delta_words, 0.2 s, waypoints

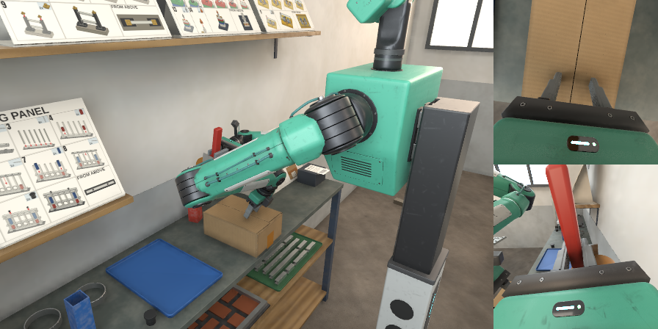R -128 501 1307, -60 1 -80, -79 -16 59, 22. L 24 700 1195, -36 90 26, 59 0 80, 53. Base. Camera 1619, 0 39 92, 100 -1 0

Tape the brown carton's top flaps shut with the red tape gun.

R left 20 down 31 near 5 tipright 1 close 22 L right 1 down 6 tipaway 0 open 1 B500500500
